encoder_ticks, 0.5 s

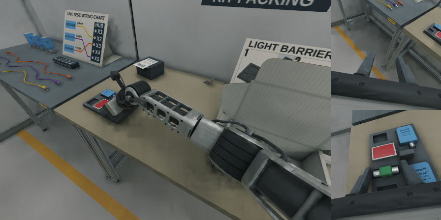R joints 62 -21 -67 48 -124 43 -10, 501 303 31, 29 74 -61, 93 -36 0, 65. L joints -34 14 95 130 -99 84 -25, 166 554 119, 80 27 -53, 31 -95 0, 47. Torso joints 365. Base. Head 10 42. Camera 122 14 395, 73 13 -67, 17 -98 0
2753,1808,1287,2599,637,2537,1938,65,1657,2213,3125,3529,919,3003,1762,47,365,0,0,2048,2162,2526

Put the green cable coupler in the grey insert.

2774,1815,1292,2629,632,2564,1966,63,1657,2213,3126,3529,920,3004,1762,47,365,0,0,2048,2161,2526
